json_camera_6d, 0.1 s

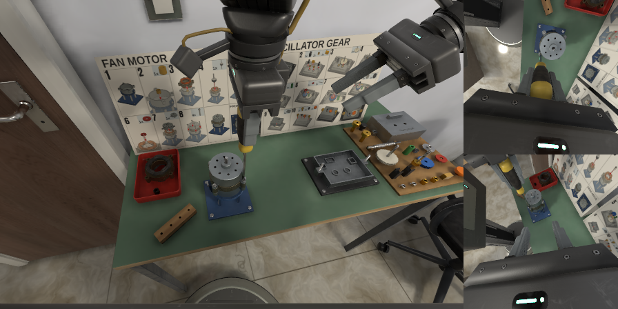R 199 -105 341, -71 45 54, 0 -77 64, 46. L 26 -40 334, -1 64 77, -16 -76 63, 29. Base. Head 0 50. Camera 510, 0 -64 -77
{"right": {"position": [0.199, -0.105, 0.341], "rotation": [-0.709, -0.451, -0.541, 0.000, -0.768, 0.641], "gripper": 0.046}, "left": {"position": [0.026, -0.040, 0.334], "rotation": [-0.987, 0.121, -0.108, -0.162, -0.757, 0.633], "gripper": 0.029}, "base": [0.000, 0.000, 0.000], "head": [-0.001, 0.873]}

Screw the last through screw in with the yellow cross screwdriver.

{"right": {"position": [0.199, -0.105, 0.342], "rotation": [-0.710, -0.451, -0.541, 0.000, -0.768, 0.640], "gripper": 0.046}, "left": {"position": [0.027, -0.035, 0.339], "rotation": [-0.740, 0.512, -0.436, -0.673, -0.568, 0.474], "gripper": 0.000}, "base": [0.000, 0.000, 0.000], "head": [-0.001, 0.873]}
